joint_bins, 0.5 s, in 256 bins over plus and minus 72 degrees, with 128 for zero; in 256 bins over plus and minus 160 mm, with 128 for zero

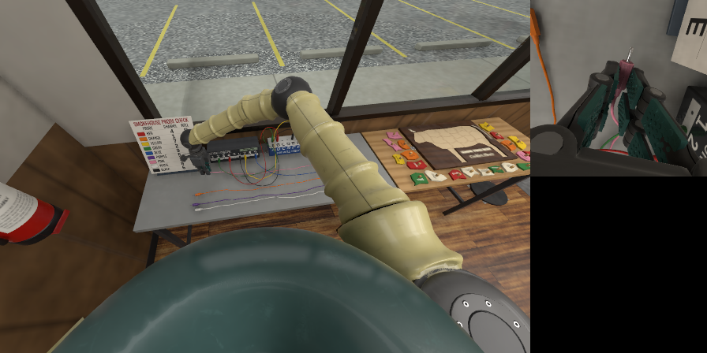R joints 92 -7 55 73 -76 -57 -7, 723 257 66, 0 0 -100, 99 -14 0, 12. Torso joints 819. Base. Head -6 55. Camera 120 -8 836, 57 -6 -82, -10 -99 0

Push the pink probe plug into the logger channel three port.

139 135 124 143 133 133 183 0 119 128 128 128 128 128
